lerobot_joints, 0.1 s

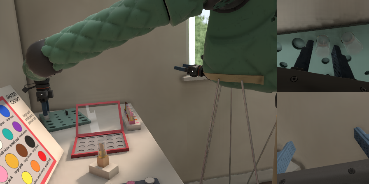R joints -25 89 -31 136 -72 -74 129, 510 -449 1004, 99 -2 17, -2 -100 1, 110. L joints 67 29 -78 62 72 -81 78, 966 237 832, 0 0 -100, 71 -70 0, 35. Torso joints 765. Base. Camera -110 883 1155, 57 -79 -20, -82 -58 -5
{"right_j1.pos": -24.9, "right_j2.pos": 88.6, "right_j3.pos": -31.0, "right_j4.pos": 136.3, "right_j5.pos": -72.2, "right_j6.pos": -74.0, "right_j7.pos": 128.9, "right_grip.pos": 100, "left_j1.pos": 67.1, "left_j2.pos": 29.1, "left_j3.pos": -77.8, "left_j4.pos": 62.4, "left_j5.pos": 71.9, "left_j6.pos": -81.2, "left_j7.pos": 78.1, "left_grip.pos": 32, "t1.pos": 765.3, "forward.pos": 0.0, "left.pos": 0.0, "turn_left.pos": 0.0}

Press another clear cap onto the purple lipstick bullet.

{"right_j1.pos": -24.8, "right_j2.pos": 88.6, "right_j3.pos": -31.0, "right_j4.pos": 136.3, "right_j5.pos": -72.1, "right_j6.pos": -73.9, "right_j7.pos": 128.9, "right_grip.pos": 100, "left_j1.pos": 67.1, "left_j2.pos": 29.1, "left_j3.pos": -77.8, "left_j4.pos": 62.3, "left_j5.pos": 71.9, "left_j6.pos": -81.3, "left_j7.pos": 78.0, "left_grip.pos": 15, "t1.pos": 765.2, "forward.pos": 0.0, "left.pos": -0.1, "turn_left.pos": 0.0}
